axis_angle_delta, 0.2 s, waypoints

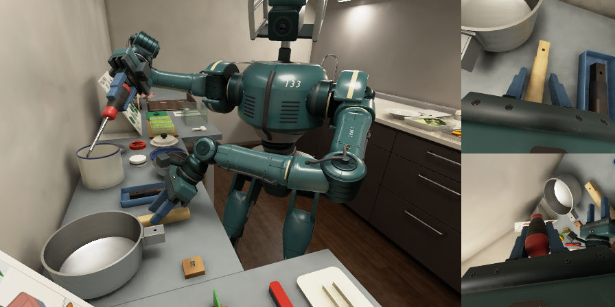R 464 -253 1150, 78 29 -55, -57 0 -82, 29. L 483 -154 883, 50 -45 -74, -67 -74 1, 40. Base. Camera 859 244 1280, -82 -41 -40, -47 88 3

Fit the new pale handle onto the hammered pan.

right position: 0.0 0.0 0.1; rotation: 0.30 -0.91 0.28 0.1; gripper: 0.1
left position: 0.9 -0.8 -1.3; rotation: -0.68 -0.70 -0.20 0.2
